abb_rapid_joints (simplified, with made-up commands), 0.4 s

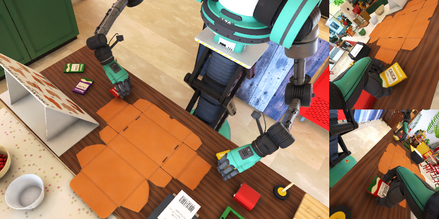R joints 37 59 -45 93 100 -71 -72, 430 -245 930, 0 1 -100, 3 100 1, 50, tips 15 9 124, 21 74 126, 4 74 126, -12 74 121, -28 90 109. L joints 1 27 10 110 49 -80 -32, 437 296 926, 0 -1 -100, -83 56 0, 50, tips 16 -12 124, 21 -76 125, 4 -77 125, -13 -76 121, -28 -90 109. Torso joints 360. Base. Camera 913 310 1750, -50 -34 -80, -63 78 6
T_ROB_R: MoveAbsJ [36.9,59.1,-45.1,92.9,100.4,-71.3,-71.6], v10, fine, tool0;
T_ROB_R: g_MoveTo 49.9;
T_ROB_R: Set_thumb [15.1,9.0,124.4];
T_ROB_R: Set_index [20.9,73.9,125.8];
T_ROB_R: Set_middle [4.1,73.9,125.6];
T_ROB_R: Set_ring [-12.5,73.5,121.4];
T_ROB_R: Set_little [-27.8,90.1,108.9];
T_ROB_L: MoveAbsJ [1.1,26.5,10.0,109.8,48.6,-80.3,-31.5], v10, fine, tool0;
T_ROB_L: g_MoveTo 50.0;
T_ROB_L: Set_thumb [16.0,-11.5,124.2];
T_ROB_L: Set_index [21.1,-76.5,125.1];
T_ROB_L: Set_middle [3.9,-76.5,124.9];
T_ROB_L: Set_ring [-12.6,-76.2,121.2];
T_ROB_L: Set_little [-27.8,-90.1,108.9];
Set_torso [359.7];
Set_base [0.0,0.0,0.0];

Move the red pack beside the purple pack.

T_ROB_R: MoveAbsJ [47.7,47.6,-45.6,68.7,98.2,-80.5,-82.0], v300, fine, tool0;
T_ROB_R: g_MoveTo 35.0;
T_ROB_R: Set_thumb [15.9,25.2,123.3];
T_ROB_R: Set_index [20.9,63.9,123.8];
T_ROB_R: Set_middle [4.1,68.9,123.6];
T_ROB_R: Set_ring [-12.4,72.2,120.9];
T_ROB_R: Set_little [-27.7,90.3,109.0];
T_ROB_L: MoveAbsJ [-7.2,23.8,15.5,118.0,41.1,-78.5,-20.7], v100, fine, tool0;
T_ROB_L: g_MoveTo 35.2;
T_ROB_L: Set_thumb [15.0,-27.5,122.2];
T_ROB_L: Set_index [20.3,-69.2,124.4];
T_ROB_L: Set_middle [4.1,-72.3,124.2];
T_ROB_L: Set_ring [-12.6,-75.2,121.2];
T_ROB_L: Set_little [-27.7,-90.2,109.0];
Set_base [-0.1,-0.1,0.0];
